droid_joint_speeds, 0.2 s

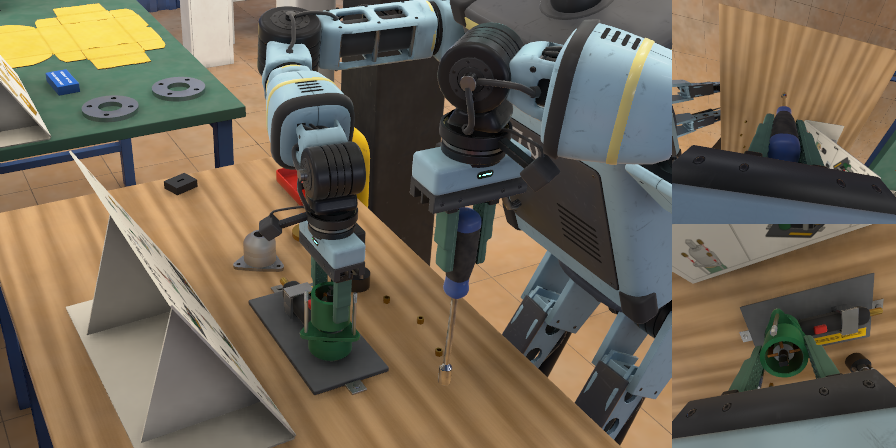R joints 112 12 -102 95 90 -79 82, 451 0 98, 0 0 -100, 0 -100 0, 56. L joints 153 52 -113 108 117 -93 141, 437 273 333, 1 0 -100, 100 -1 1, 29. Torso joints 451. Base. Camera 924 925 849, -39 -76 -51, -89 45 2

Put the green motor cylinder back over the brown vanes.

[-0.07, -0.01, -0.04, -0.03, -0.07, 0.05, -0.01, 0.58, 0.00, 0.00, 0.00, 0.00, 0.00, 0.00, 0.00, 1.00, 0.000, 0.000, 0.000, 0.00]
